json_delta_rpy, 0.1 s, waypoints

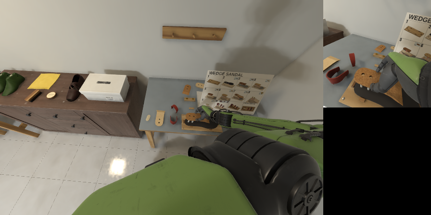R 341 -377 86, 17 34 -92, 89 -46 -1, 25, tips 16 20 124, 16 75 125, 6 45 64, -10 42 56. Base. Head -22 58. Camera 114 -26 741, 49 -20 -85, -38 -93 0

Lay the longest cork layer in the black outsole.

{"arm": {"position": {"x": -12.6, "y": 3.9, "z": -9.3}, "rotation": {"roll": 0.5, "pitch": 0.7, "yaw": -0.1}, "grip": 0.10, "thumb": {"thumb_x": 0.6, "thumb_y": 11.6, "thumb_z": -2.0}, "index": {"index_x": 0.9, "index_y": -10.3, "index_z": -2.1}, "ring": {"ring_x": 0.0, "ring_y": 0.0, "ring_z": -0.1}}, "head": {"pan": -0.1, "tilt": -0.3}}
